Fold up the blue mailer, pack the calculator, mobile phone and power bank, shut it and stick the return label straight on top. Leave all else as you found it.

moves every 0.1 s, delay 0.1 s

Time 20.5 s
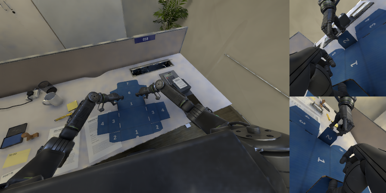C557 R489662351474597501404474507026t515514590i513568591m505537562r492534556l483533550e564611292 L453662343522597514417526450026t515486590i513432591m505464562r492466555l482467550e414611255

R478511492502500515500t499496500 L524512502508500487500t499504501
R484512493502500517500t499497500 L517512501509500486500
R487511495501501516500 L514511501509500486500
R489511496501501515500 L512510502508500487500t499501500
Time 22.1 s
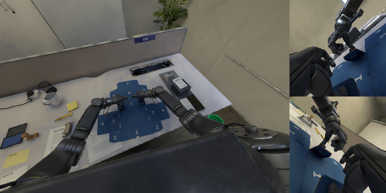C557 R485662351454589503412454506029t513511590i513568591m505537562r492534556l483533550e561614289 L457662344539588525424547454029t513489591i513432591m505464562r492466555l482467550e418614254

R536476505498500478500 L466476488489500519500
R543481494499500483500 L464481474491500514500
R550487479499500488500 L465487458494500510500
R551494463499500492500 L472495444496500506500
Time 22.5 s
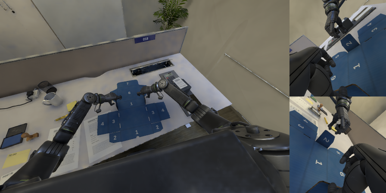C557 R499656349473596502404473507029t513511591i513568591m505537562r492534556l483533550e575609289 L445656336522596515418527450029t513489591i513432591m505464562r492466555l482467550e405609247

R547501452499500494500 L480501437497500505500
R539509446499500495500 L489509434497500504500
R533514443499500496500 L496514434497500504500
R530517441499500496500 L500518434497501504500
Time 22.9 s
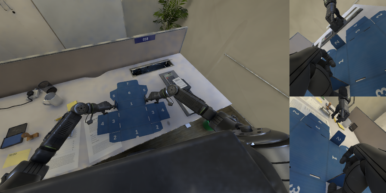C557 R513658334480598502402480508029t513511591i513568591m505537562r492534556l483533550e592607278 L439658316517598512417521449029t513489591i513432591m505464562r492466555l482467550e396607230

R528518439499499495500 L502519433497501504500
R528520439499499495500 L503520433497501504500
R526524442499499495500 L503524437497500504500
R521535454499500495500 L502536451496500504500
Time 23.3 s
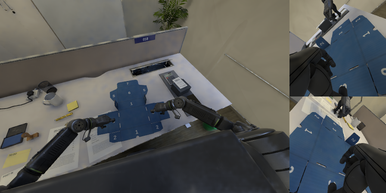C557 R523665314485599501401485507029t513511591i513568591m505537562r492534556l483533550e603602266 L440665294512599509416515448029t513489591i513432591m505464562r492466555l482467550e391603214

R514543468499500495500 L501544466497500503500
R508535483 L501536482
R503520492
L500507497499500501500
